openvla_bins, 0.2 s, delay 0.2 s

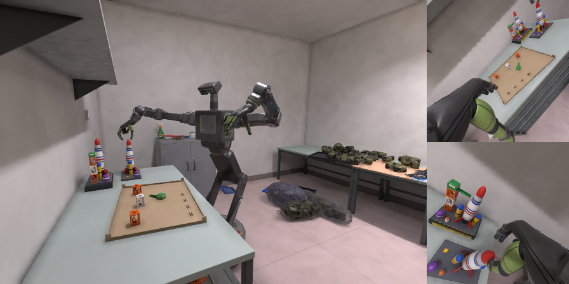R -631 -30 1413, 0 99 15, -97 4 -24, 48, tips 15 16 125, 23 78 126, 6 79 126, -9 39 65, -22 39 59. L 116 -44 917, -1 99 15, 99 -2 16, 96, tips 15 12 123, 21 -106 124, 4 -106 125, -13 -107 122, -28 -104 102. Base. Camera 459, 0 -99 -15

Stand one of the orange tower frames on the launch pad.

119 124 120 128 133 128 128 128 128 128 128 128 128 128 128 128 128 128 128 128 128 128 128 128 128 128 128 128 255 128 128 128 128 128 128 128 128 128 128 128 128 128 128 128 128 128 128
